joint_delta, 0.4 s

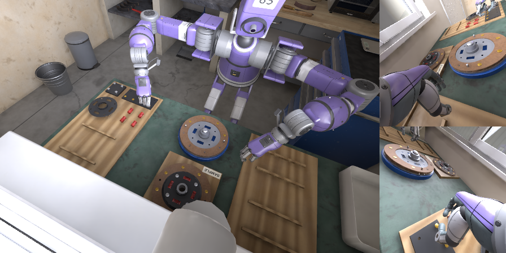R joints 128 97 -95 123 93 -51 -7, 431 -338 45, 0 1 -100, 85 52 0, 10, tips 18 29 106, 18 64 108, 7 43 74, -10 40 66. L joints 142 65 -108 113 95 -48 1, 522 188 72, 0 0 -100, -69 72 0, 43, tips 14 -18 124, 23 -75 126, 6 -76 126, -10 -40 66. Torso joints 286. Base. Camera 960 51 730, -57 -17 -80, -39 92 7

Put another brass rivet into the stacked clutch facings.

R474496480496476540498501t500499500i500500500m500500500r500499500 L500500500501499500501501t500500500i500499500m500500500r500500500 B500500500
